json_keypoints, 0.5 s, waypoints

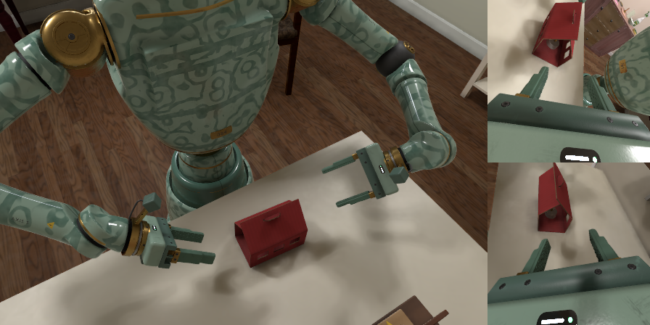R 417 -166 918, 32 80 -51, 86 -2 50, 70. L 420 156 920, -31 -81 -50, -88 3 48, 70. Base. Camera 721 -227 1594, -54 27 -80, 46 89 0
{"right": {"points": [378.2, -261.5, 979.1, 377.8, -164.4, 895.4, 455.3, -166.6, 940.7]}, "left": {"points": [456.4, 253.2, 979.8, 380.5, 157.5, 941.2, 458.9, 154.7, 897.9]}, "base": [0.0, 0.0, 0.000]}

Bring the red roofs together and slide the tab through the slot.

{"done": true}
